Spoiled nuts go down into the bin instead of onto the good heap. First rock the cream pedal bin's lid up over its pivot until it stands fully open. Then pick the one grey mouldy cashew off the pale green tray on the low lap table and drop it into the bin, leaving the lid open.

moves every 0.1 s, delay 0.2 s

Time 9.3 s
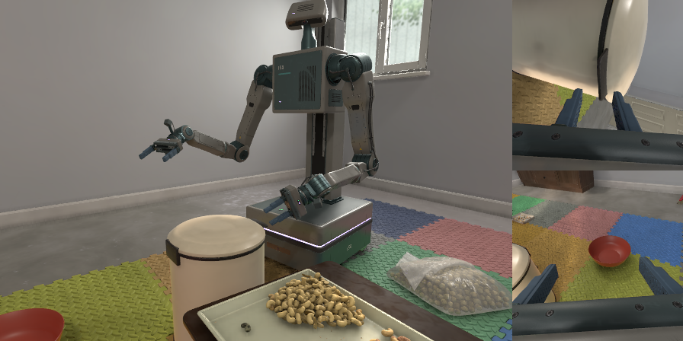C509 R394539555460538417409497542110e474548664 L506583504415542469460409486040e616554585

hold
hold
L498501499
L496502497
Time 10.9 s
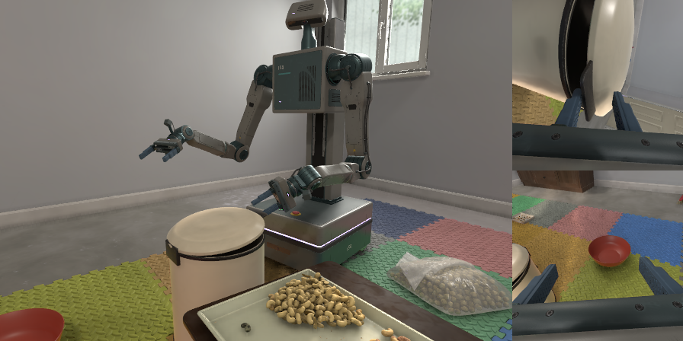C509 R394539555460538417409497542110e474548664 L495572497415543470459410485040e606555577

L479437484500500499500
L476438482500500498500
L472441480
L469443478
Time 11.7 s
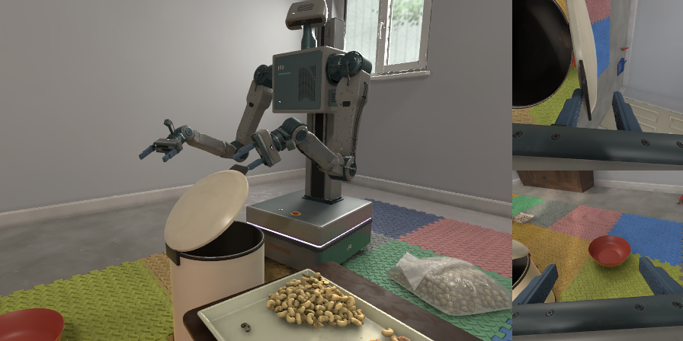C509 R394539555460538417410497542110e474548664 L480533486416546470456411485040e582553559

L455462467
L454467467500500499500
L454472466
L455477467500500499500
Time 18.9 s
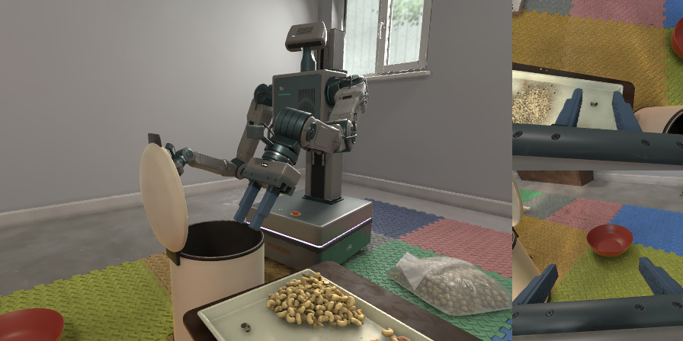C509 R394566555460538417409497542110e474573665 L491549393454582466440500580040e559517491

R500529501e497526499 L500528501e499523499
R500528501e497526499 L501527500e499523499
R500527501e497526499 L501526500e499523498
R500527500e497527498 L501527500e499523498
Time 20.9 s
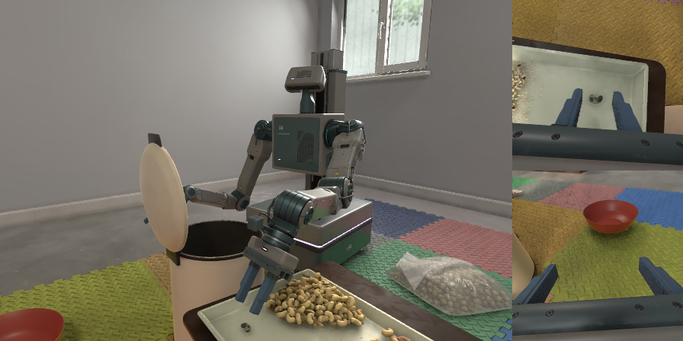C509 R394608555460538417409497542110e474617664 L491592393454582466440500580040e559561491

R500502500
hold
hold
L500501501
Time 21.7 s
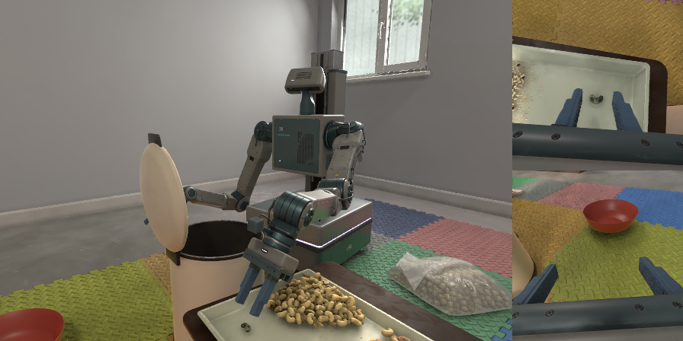C509 R394609555460538417409497542110e474618664 L491592393454582466440500580040e559561491

L496520497
L497520498
L498516498
L499512499
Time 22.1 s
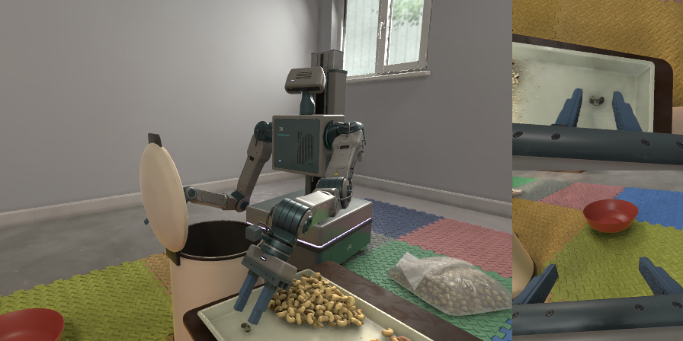C509 R394609555460538417410497542110e474618664 L490597392454582466440500580040e558560490

L499508499499500500493
L500505500
L500504500
hold
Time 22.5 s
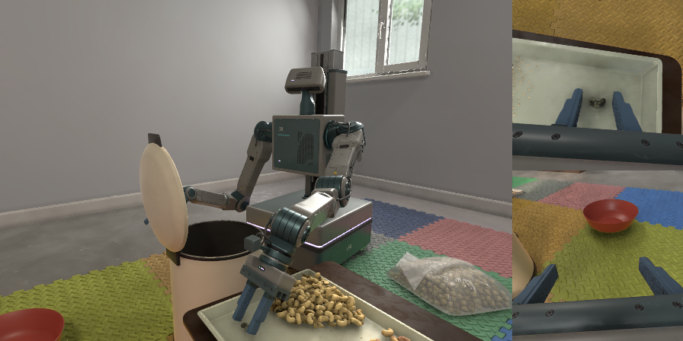C509 R394609555460538417409497542110e474618664 L489601392454582466440500580040e557559490

hold
hold
L500500500500500500492
hold
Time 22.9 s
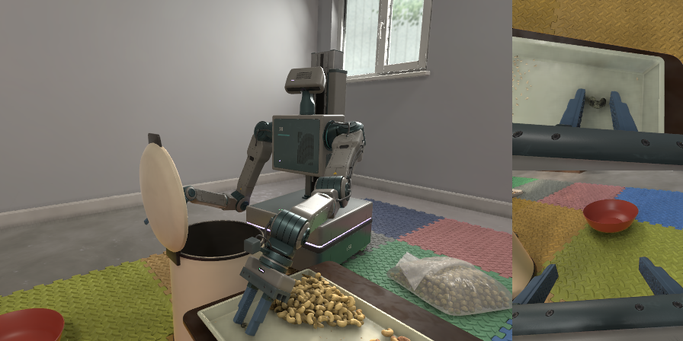C509 R394609555460538417409497542110e474618664 L489602392454582465440500580033e557560491

hold
hold
L500500500500500500494
hold
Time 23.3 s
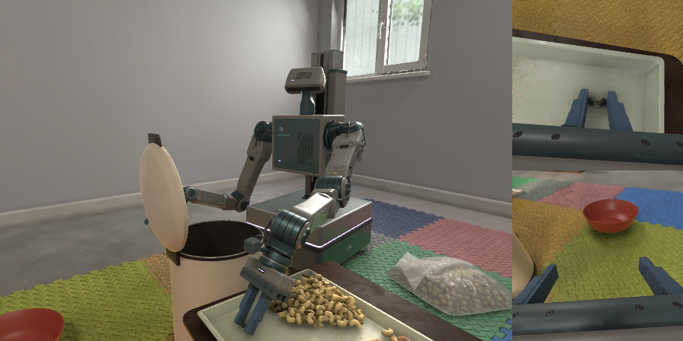C509 R394609555460538417409497542110e474618664 L489602392454582465440500580025e557559491

hold
hold
L500500501500500500496
hold
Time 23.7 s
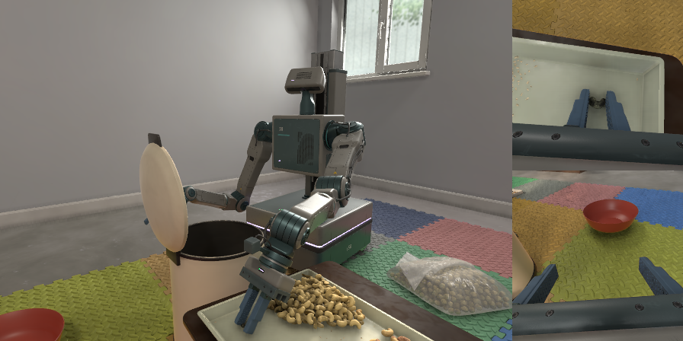C509 R394609555460538417409497542110e474618664 L489602392454582465440500580021e557559490

hold
hold
hold
hold
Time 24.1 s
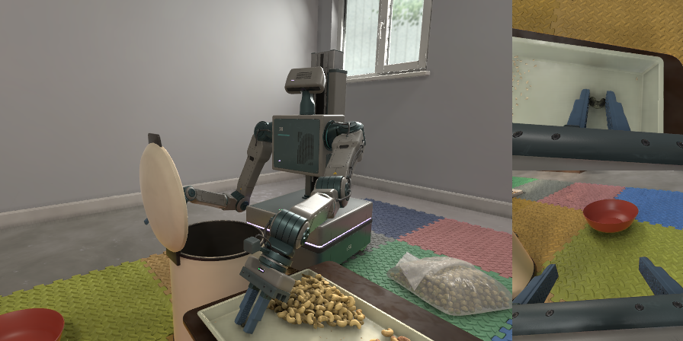C509 R394609555460538417409497542110e474618664 L489602392454582465440500580021e557560491

hold
hold
hold
hold
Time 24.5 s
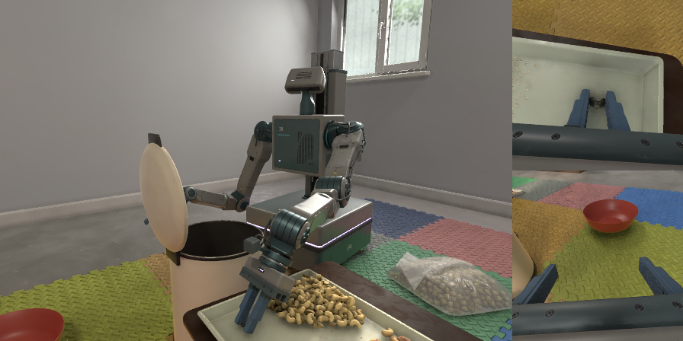C509 R394609555460538417409497542110e474618664 L489602392454582465440500580021e557560491

hold
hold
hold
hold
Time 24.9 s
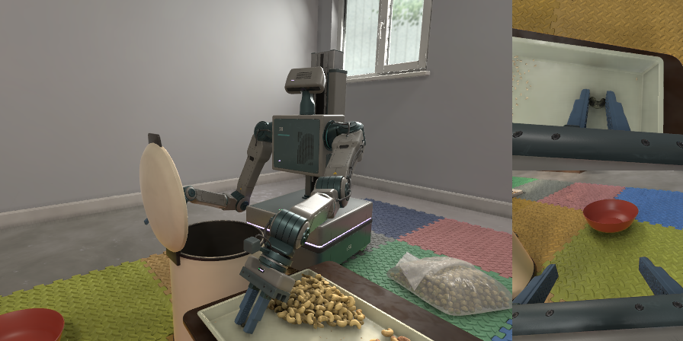C509 R394609555460538417409497542110e474618664 L489602392454582465440500580021e557560491

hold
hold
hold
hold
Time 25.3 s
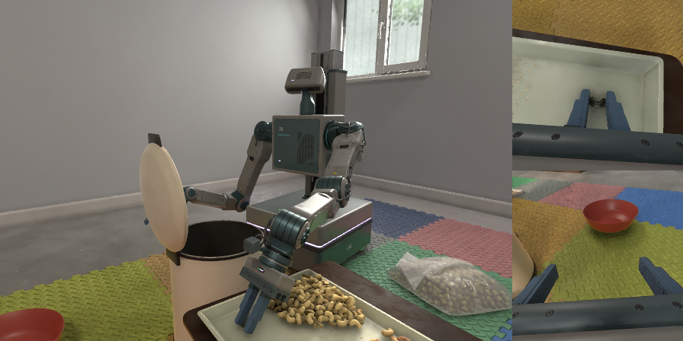C509 R394609555460538417409497542110e474618664 L489602392454582465440500580021e557560491

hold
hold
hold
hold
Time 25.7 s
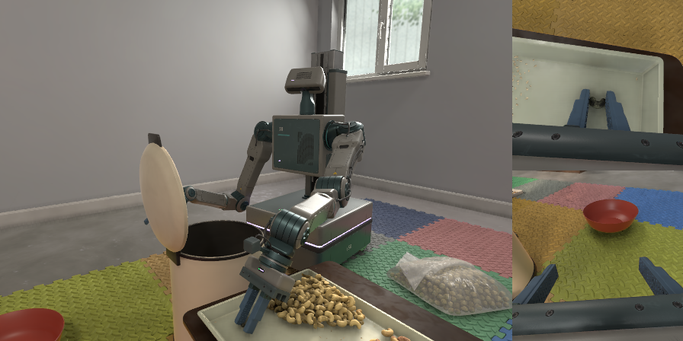C509 R394609555460538417409497542110e474618664 L489602392454582465440500580021e557560491

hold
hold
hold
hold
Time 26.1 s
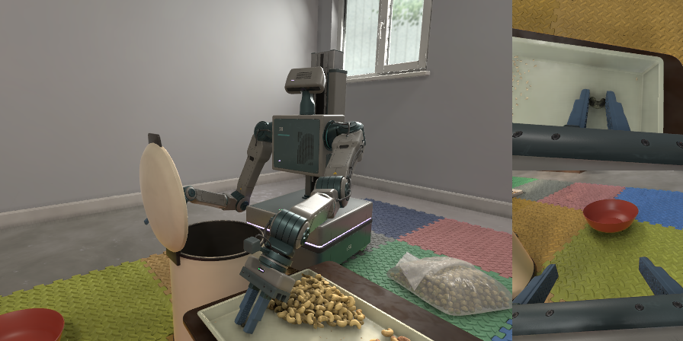C509 R394609555460538417409497542110e474618664 L489602392454582465440500580021e557560491

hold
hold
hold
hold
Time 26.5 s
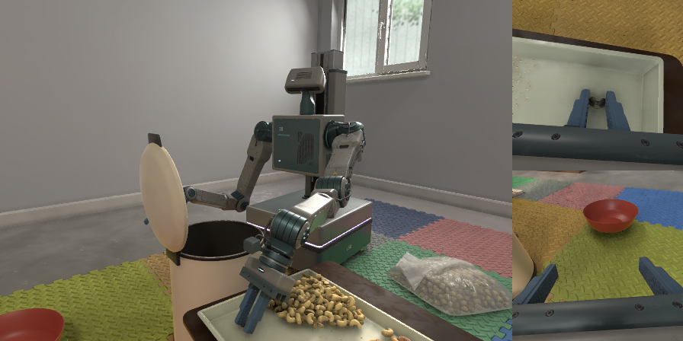C509 R394609555460538417409497542110e474618664 L489602392454582465440500580021e557560491

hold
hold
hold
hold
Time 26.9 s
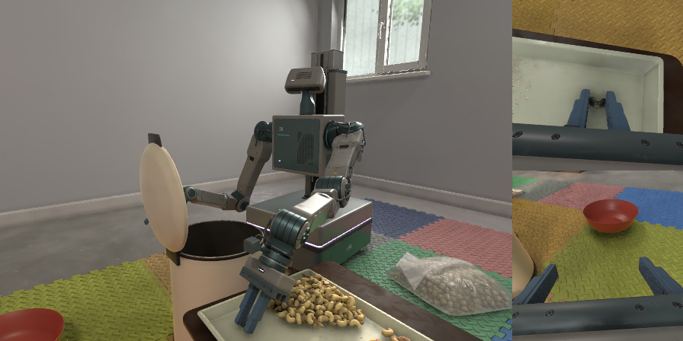C509 R394609555460538417409497542110e474618664 L489602392454582465440500580021e557560491

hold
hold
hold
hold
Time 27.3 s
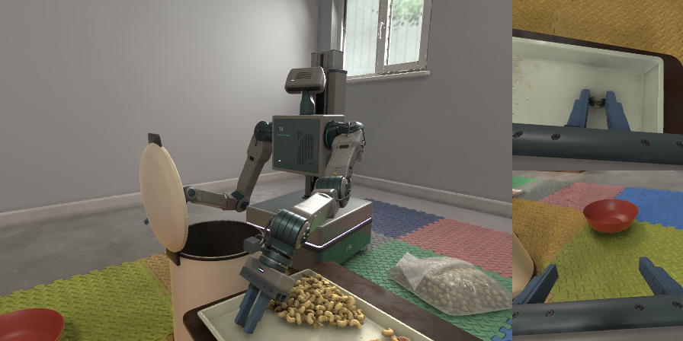C509 R394609555460538417409497542110e474618664 L489602392454582465440500580021e557560491

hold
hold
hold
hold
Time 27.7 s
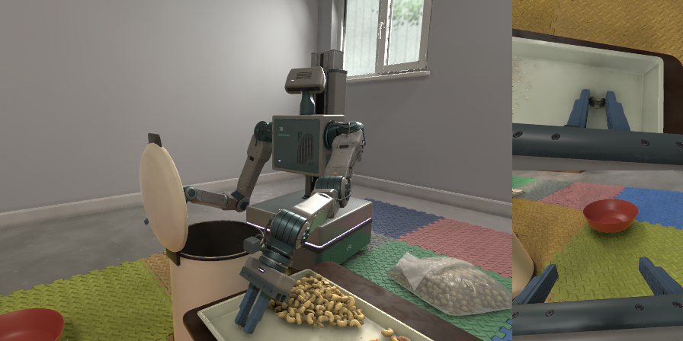C509 R394609555460538417409497542110e474618664 L489602392454582465440500580021e557560491

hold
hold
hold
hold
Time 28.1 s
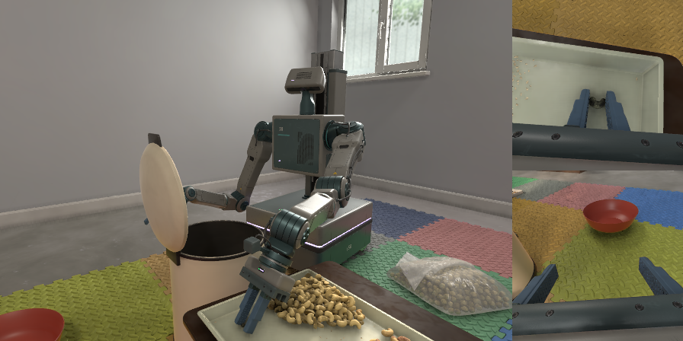C509 R394609555460538417409497542110e474618664 L489602392454582465440500580021e557560491

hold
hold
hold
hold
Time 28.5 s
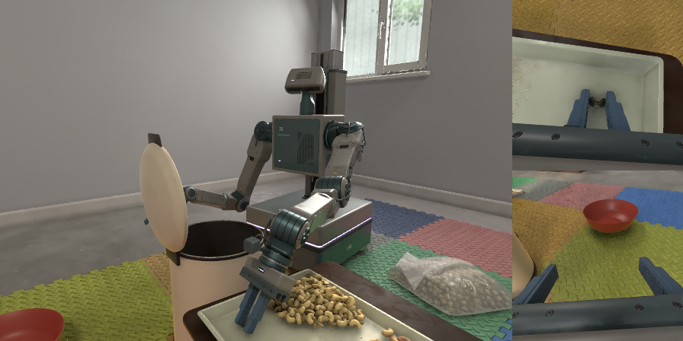C509 R394609555460538417409497542110e474618664 L489602392454582465440500580021e557560491

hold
L501496500
L500491501
L499483504500501500500
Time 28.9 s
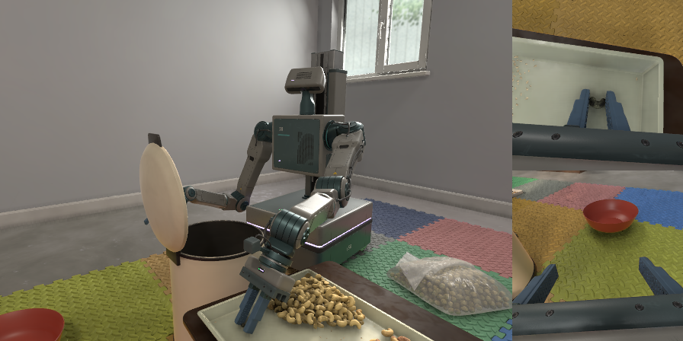C509 R394609555460538417409497542110e474618664 L489602392454582465440500580021e557560491

L497476511500502499500
L493469522500505499500
L489466534501508498500
L485467546501511498500
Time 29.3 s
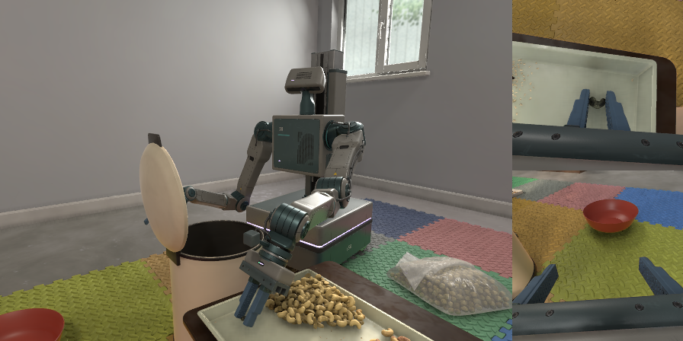C509 R394609555460538417409497542110e474618664 L489598393454582466440500580021e557561491

L483469555502512498500
L481471561502513497500
L481473564502514497500
L482477565501515497500
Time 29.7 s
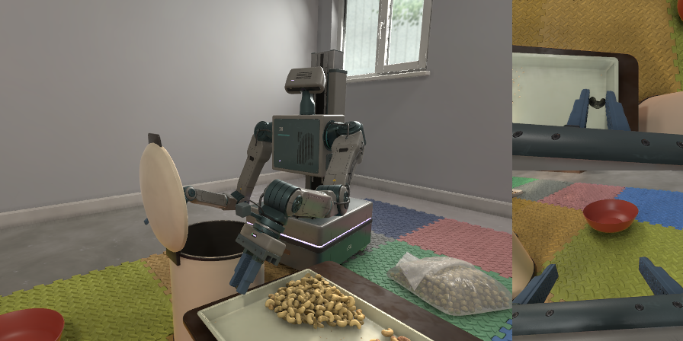C509 R394609555460538417409497542110e474618664 L485587406453583471449501586021e557569495

L483482567501515497500
L484489569502515497500
L485494570502515497500
L487500569502515496500
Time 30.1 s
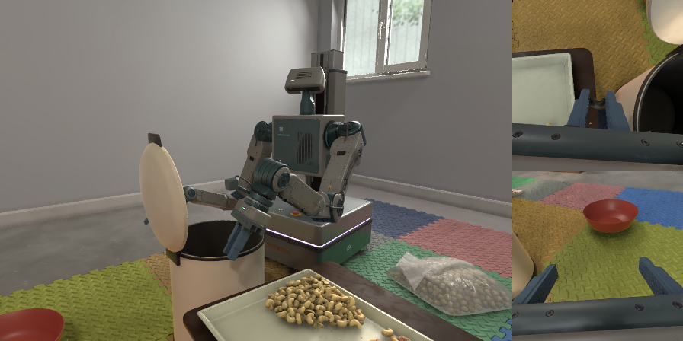C509 R394609555460538417409497542110e474618664 L479578427452585479463502593021e554576501

L488505567502515496500
L488512562502514497500
L489520556502512497500
L490527547502510498500
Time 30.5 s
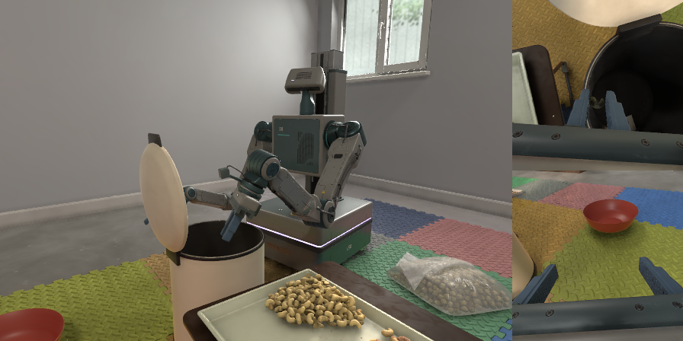C509 R394609555460538417409497542110e474618664 L475577449453587488479502598021e550584510

L491531539501508498500
L493528529501507499500
L495522521
L498513511500503500500
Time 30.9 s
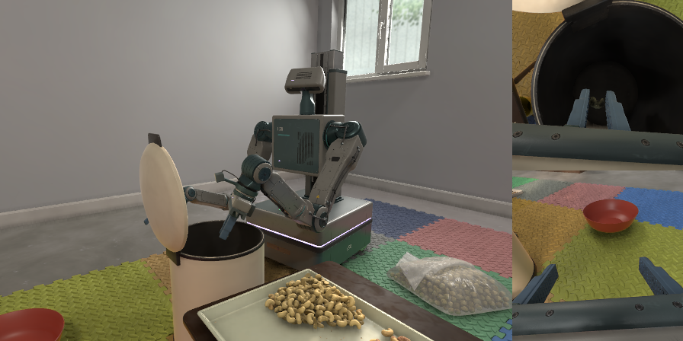C509 R394609555460538417409497542110e474618664 L471584466454589495491500600021e547592520

hold
hold
hold
hold
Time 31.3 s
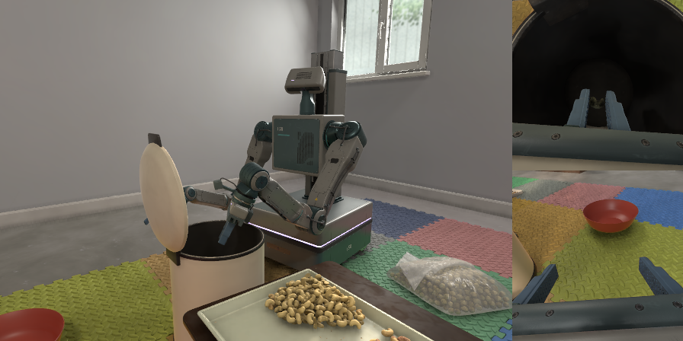C509 R394609555460538417409497542110e474618664 L470590471455589498495500600021e547595525

hold
hold
hold
L500501499
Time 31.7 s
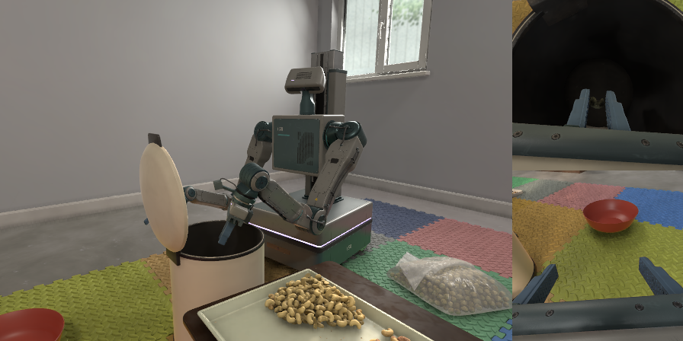C509 R394609555460538417410497542110e474618664 L470590471455589498495500600021e547595525

hold
hold
hold
hold
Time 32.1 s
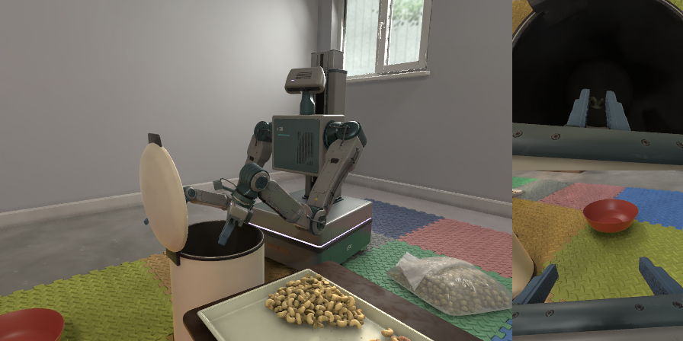C509 R394609555460538417409497542110e474618664 L470590471455589498495500600021e547595525

hold
hold
hold
hold
